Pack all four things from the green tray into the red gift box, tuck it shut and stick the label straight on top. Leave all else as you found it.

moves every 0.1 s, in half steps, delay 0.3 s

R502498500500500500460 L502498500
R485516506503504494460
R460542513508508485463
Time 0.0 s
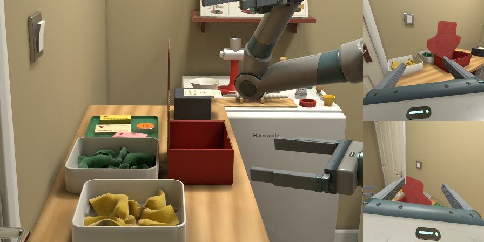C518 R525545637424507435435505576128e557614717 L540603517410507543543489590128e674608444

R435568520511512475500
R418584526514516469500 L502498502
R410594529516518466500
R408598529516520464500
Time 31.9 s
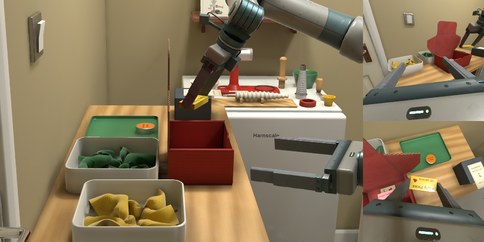C518 R508608624453587518536500593088e548543697 L540603517410507543543489590128e674608444

R496496369500454500500e474518418
R495498378500460500500e477518425
R495498411498470500500
R498498451
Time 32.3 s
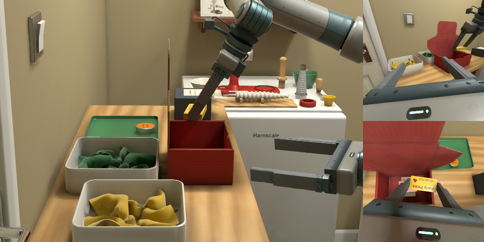C518 R509608601450587505509499600088e544543683 L540603517410507543543489590128e674608444

hold
hold
hold
hold
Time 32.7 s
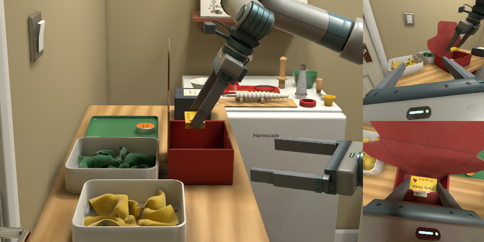C518 R508608589450587499496500600088e542545676 L540603517410507544543489590128e674608444

hold
hold
R500498504
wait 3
R502520502
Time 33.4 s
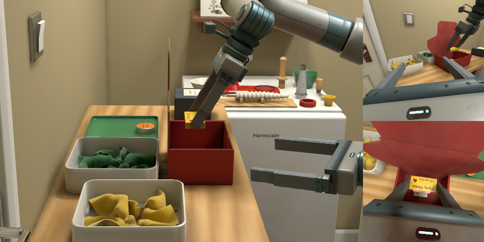C518 R508608590450587498496500600088e542545676 L540603517410507544543489590128e674608444

R502544502
R502570502
R500580502
R502574502
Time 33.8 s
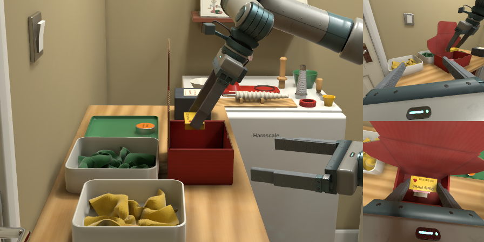C518 R508612590450587498496500600088e541547676 L540603517410507543543489590128e674608444

R502560502
R502546502
R502536502e495520495
R502522502e497512496
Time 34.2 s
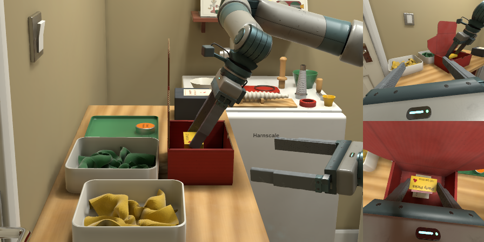C518 R507624590450587498496500600088e539554675 L540603517410507543543489590128e674608444

R502510502500500502516e498504498
hold
hold
hold
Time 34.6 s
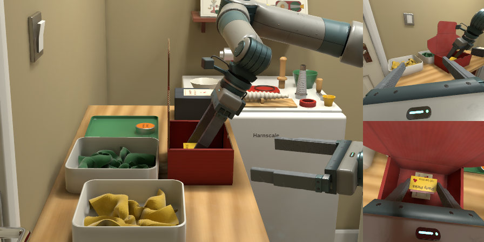C518 R507628590450587498496500600088e538556675 L540603517410507543543489590128e674608444

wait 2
R502470502
R502440504
R499406506
R498390514500500498466e518444516
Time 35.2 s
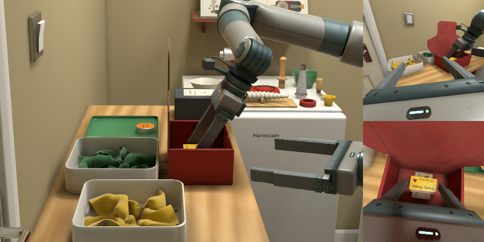C518 R508628590450586498496500600104e539556675 L540603517410507544543489590128e674608444

R490404545500498498500e522454547
R484432581500496498500e526472582
R476466612500494496500
R475488626498494496500
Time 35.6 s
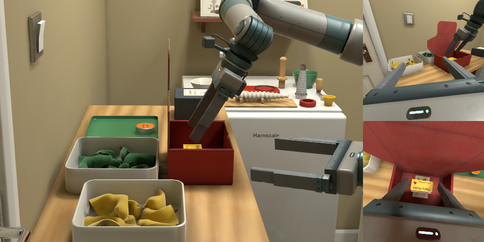C518 R506610593450587498496500600070e541547678 L541603516410507544543489590128e674608444

R474502632501492494500
R478510630501488492500
R484514631501484490500e548532619
R488518632501480488500
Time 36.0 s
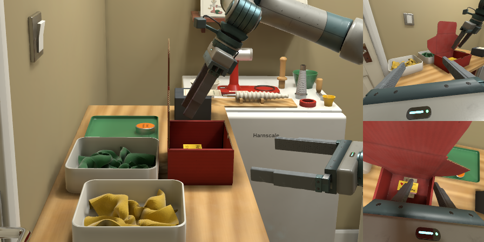C518 R502608611452588496492500600070e546549698 L540603517410507544543489590128e674608444

R482520629504478486500
R471522623504478486500
R448524613504480486500
R429524600501484490500
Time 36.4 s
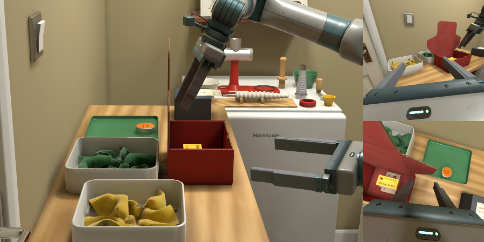C518 R499611635460591492480500598070e555555718 L541603517410507544543489590128e674608444

R419522583501488492500e506522515
R421518567e498514502
R446510544e495506495
Re497502496
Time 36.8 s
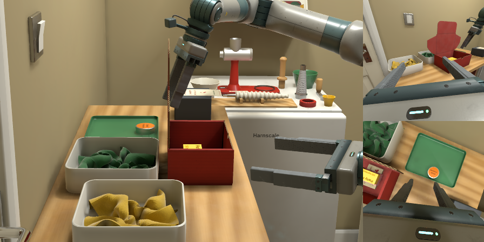C518 R488615650466594489471501596070e560560727 L540603517410507543543489590128e674608444

R493498507
hold
hold
hold
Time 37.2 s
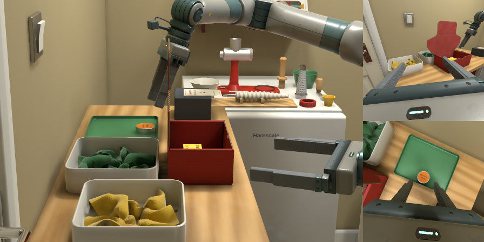C518 R481617656467594489470501595070e559561727 L540603517410507544543489590128e674608444

hold
hold
R502498496
hold
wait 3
